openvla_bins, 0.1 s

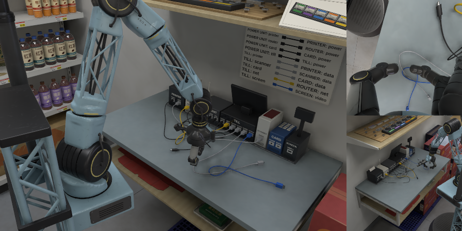R 102 176 1274, 1 81 58, 38 -54 75, 25, tips 0 -26 158, 30 125 157, 0 23 160, -30 123 159. Base. Camera 851, 2 -87 -49

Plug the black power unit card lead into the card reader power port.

128 121 132 127 145 141 42 128 128 128 128 128 128 128 128 128 128 128 128 128 128 128
